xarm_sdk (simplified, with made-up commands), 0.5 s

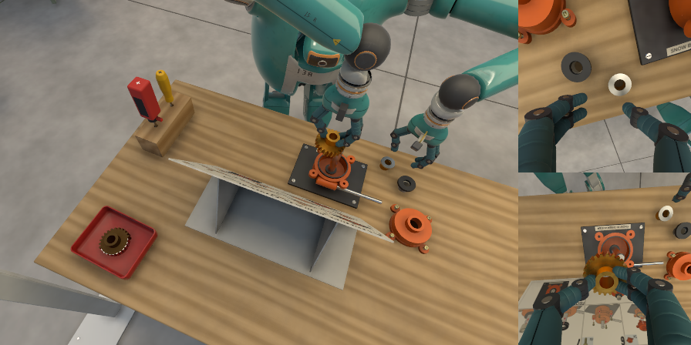R 420 -23 190, 1 1 -100, 42 91 1, 21, tips 0 -19 144, 12 19 146, -12 20 146. L 398 221 66, 0 1 -100, -71 -71 -1, 49, tips 0 34 145, 12 -32 147, -12 -33 146. Base. Camera 822 -228 727, -50 5 -87, 4 100 3
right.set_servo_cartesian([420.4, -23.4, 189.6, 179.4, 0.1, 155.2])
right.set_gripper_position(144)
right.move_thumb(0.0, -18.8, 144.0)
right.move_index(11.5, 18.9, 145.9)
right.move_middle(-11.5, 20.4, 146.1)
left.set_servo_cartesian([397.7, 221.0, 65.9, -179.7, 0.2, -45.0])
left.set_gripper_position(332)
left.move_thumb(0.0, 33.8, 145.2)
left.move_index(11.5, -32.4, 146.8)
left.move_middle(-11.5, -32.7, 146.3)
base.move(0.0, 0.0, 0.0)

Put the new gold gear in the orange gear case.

right.set_servo_cartesian([419.4, 11.7, 171.6, 179.3, 0.1, 155.2])
right.set_gripper_position(46)
right.move_thumb(0.0, 7.6, 130.4)
right.move_index(11.5, -2.0, 137.0)
right.move_middle(-11.5, -3.5, 136.1)
left.set_servo_cartesian([397.6, 220.9, 65.9, -179.7, 0.2, -45.0])
left.set_gripper_position(336)
left.move_thumb(0.0, 34.1, 145.2)
left.move_index(11.5, -32.4, 146.7)
left.move_middle(-11.5, -32.6, 146.3)
